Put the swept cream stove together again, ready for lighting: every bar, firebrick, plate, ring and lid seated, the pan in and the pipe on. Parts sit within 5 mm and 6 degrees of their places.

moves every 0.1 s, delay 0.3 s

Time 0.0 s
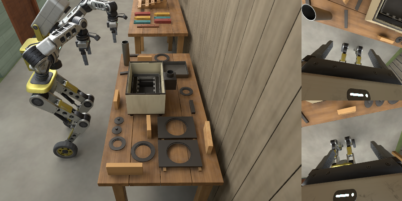C543 R403670526500600500508500400110e361631469 L432677607500600500508500400110e380634655

hold
B505500497
B517500491
B532500483
B545499476
B552498472
B553498472
L500500499 B548499475
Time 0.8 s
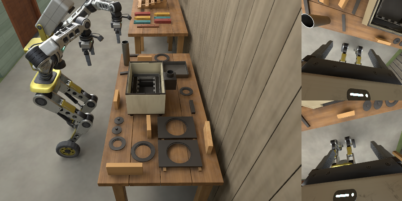C543 R413670523500600500503500400110e368631468 L446677602500600500503500400110e395634653

B537500480
B522500488
L498499501 B509500493
B508500485
B518499467
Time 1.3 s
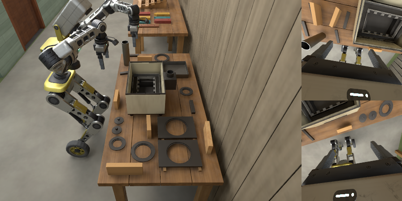C543 R432670515500600500495500400110e382631464 L472677592500600500495500400110e425635646

L502501498 B530498451
R502502498 B537498444
R500500499 B536499444
B530499453
B520499469
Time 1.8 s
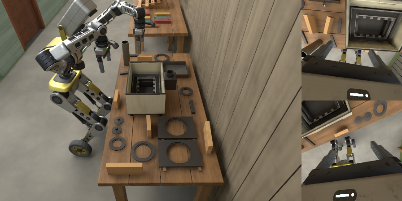C543 R434670503500600500481500402110e379631459 L484677574500600500481500402110e445635634

B508500488
L499499502
R499499502
hold
hold
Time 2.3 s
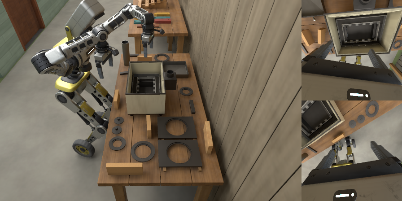C543 R435670494500600500472500404110e376631456 L492677560500600500472500404110e460635623

hold
hold
R500497500 L500497500
R500491500e500491500 L500491500e500491500
R500485500e500484500 L500485500e500484500
R500485500e500483499 L500485500e500483500
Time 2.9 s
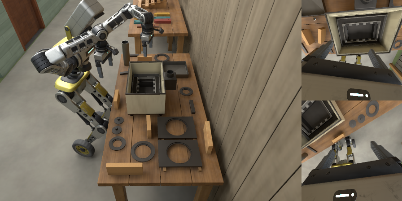C543 R435670495500600500472500404110e376631456 L492677560500600500472500404110e459634624

R500491500e500490499 L500491500e501490500
hold
hold
hold
hold
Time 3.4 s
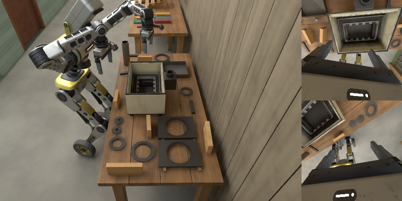C543 R435664495500600500472500404110e376625456 L492671560500600500472500404110e460628624

L499496508500499500500
L498495519499498500460
L497506534499497500460
L497519546499496500460
L496528553498495500465e492514557
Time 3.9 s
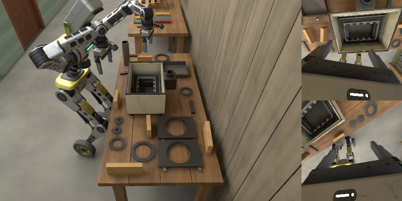C543 R435664495500600500472500404110e376625456 L491670564500600499473499404102e459628628

L495531556498495500500e488518558
L495532557498495500500e485523556
L495532557498495501500e481526553
L495532557498495501500e477528549
L495531557499495500500
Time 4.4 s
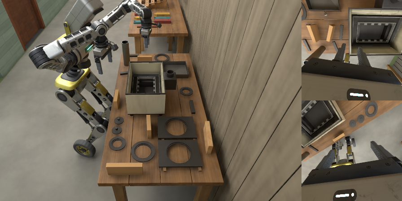C543 R435664495500600500472500404110e376625456 L489686596501600495483496402037e454637658

L496532556499495500500
L496532556498495501500
L495532557498495501500
L495532557499495500500
L495532557499495500500
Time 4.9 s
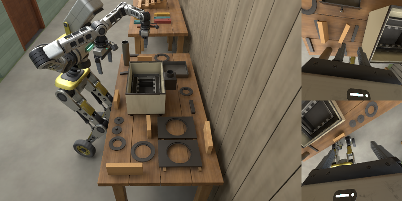C543 R435664495500600500472500404110e376625456 L486702623501600492491492401037e438655682

L495532557499495501500
L495533556499495501500
L496536553499495501500e471524507
L497544544499496500500e477515505
L498552533499497500500
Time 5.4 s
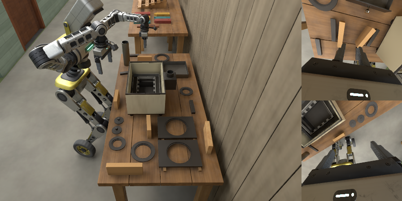C543 R435664495500600500472500404110e376625456 L483722658500599488502488401037e418674693

L498555519
L500552507e507490500
L500541502e512490498
L500528500e509493499
L501513499
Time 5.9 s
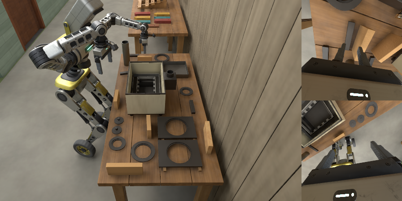C543 R435663495500600500472500404110e376625456 L482747670500599487505487401037e413676694

hold
hold
L500500500
L500502500
L500510500
L500519500500499500500
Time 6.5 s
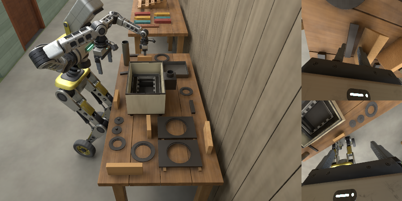C543 R435664495500600500472500404110e376625456 L482755670501599487505487401037e416674694

L499521500
L500517500500500499492
L500510501500500499500
hold
hold
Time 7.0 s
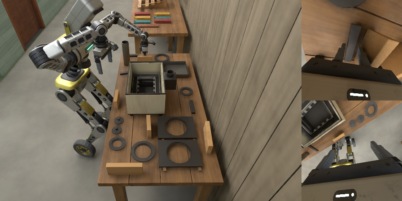C543 R435664495500600500472500404110e376625456 L482763670501599487506487401029e420673692

L500499501500500500471
hold
L500498500
L500490500
L500478500
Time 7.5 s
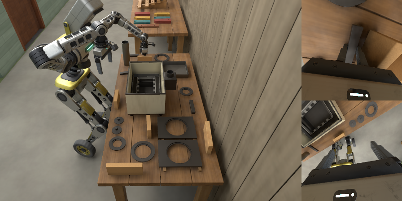C543 R435664495500600500472500404110e376625456 L481764670501599487506487401027e420673692

L501461500
L501448499
L501440496
L501439492
L501445477501500500500
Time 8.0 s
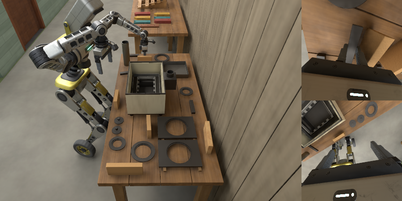C543 R436663495500600500472500404110e376625456 L481752671501599487506487401026e413674694

L502454462502500500500
L503466449502501499500
L503476442502501499500
L503482440502501500500
L503483439503501500500
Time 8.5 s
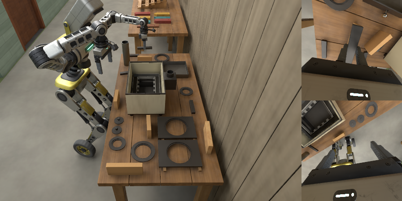C543 R436664495500600500472500404110e376625456 L482722655502599490506490401026e417672693

L503482439503501499500
L503482440502501499500
L503482440502501499500e543480467
L503483440502500499500e541478462
L503484440502500499500e539479455
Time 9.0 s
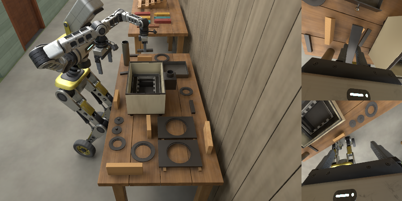C543 R436664495500600500472500404110e376625456 L484714625503600495504495400026e440664682

L503487440503501499500e536481450
L503493439503501499500
L503503440502501499500
L503522449502501499500
L502539461
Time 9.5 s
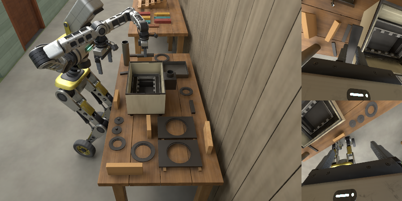C543 R436664495500600500472500404110e376625456 L486706592504600500503500400026e461654657

L502548473
L501547483500500499500
L501537491e505515486
L501525495500501500500e503510491
L500512499e501505497
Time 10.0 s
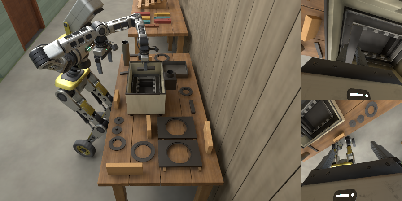C543 R436664495500600500472500404110e376625456 L487724570505600503502503400026e470661637

hold
hold
L500498500
L500500500
L501504500
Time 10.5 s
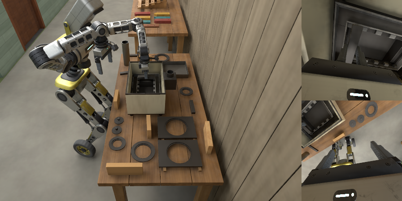C543 R436664495500600500472500404110e376625456 L487733568505600503502503400026e471664635

L501508501
L498507500
L496504500502500501500
L497503500504500503500
L500505500504500504500
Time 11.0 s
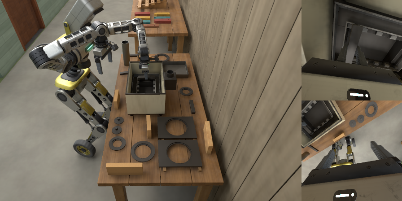C543 R436664495500600500472500404110e376625456 L488736568505600504502503400026e471665635

L501504498502500503500
L501501497499500501500
L500502498495500500500
L500504500491500500500
L500505501493500500500
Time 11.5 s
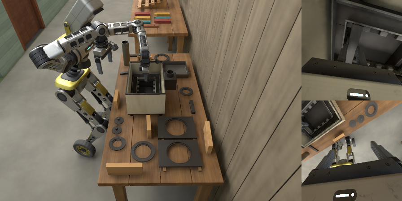C543 R436664495500600500472500404110e376625456 L487739567500600508501508400026e472667631

L500504501
hold
L500500500
hold
hold
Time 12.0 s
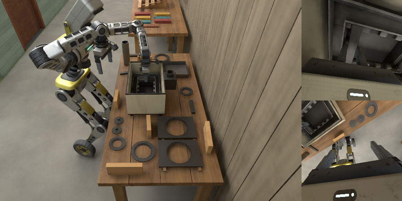C543 R436664495500600500472500404110e376625456 L487741567500600499501499400026e471669636

L500500500500500500510
L500500500500500500505
hold
hold
L500494501
